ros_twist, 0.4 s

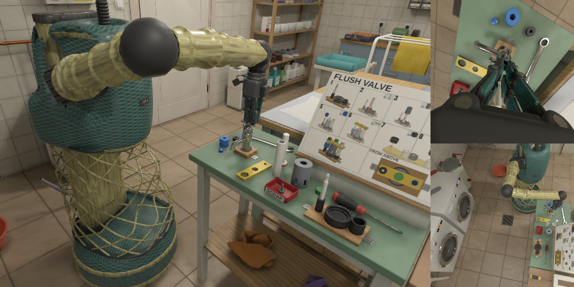R 629 67 160, 0 0 -100, 24 97 0, 8. Camera 880 -894 587, -33 81 -48, 92 40 3

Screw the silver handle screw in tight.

twist: {linear: {x: -0.013, y: -0.017, z: 0.000}, angular: {x: -0.01, y: -0.01, z: -1.97}}
gripper: {position: 0.005}
